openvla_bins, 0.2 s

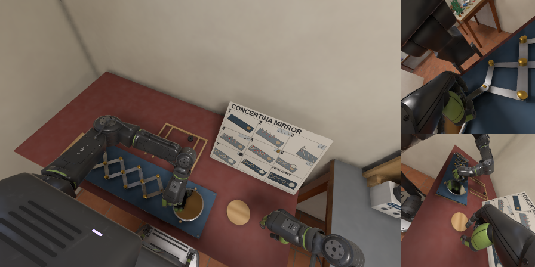R 224 323 615, -6 54 84, -72 -60 34, 10, tips 15 29 125, 15 64 125, 7 43 74, -10 40 66, -21 39 59. L -119 267 782, -6 54 84, 42 -75 51, 11, tips 18 -28 106, 18 -66 108, 6 -43 74, -10 -41 64, -22 -40 58. Base. Camera 838, 6 -54 -84

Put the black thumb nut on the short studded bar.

128 128 128 128 128 128 26 128 128 128 128 128 128 128 128 128 128 128 128 128 128 128 129 120 115 128 128 128 30 128 128 128 128 128 128 128 128 128 128 128 128 129 128 129 128 128 128
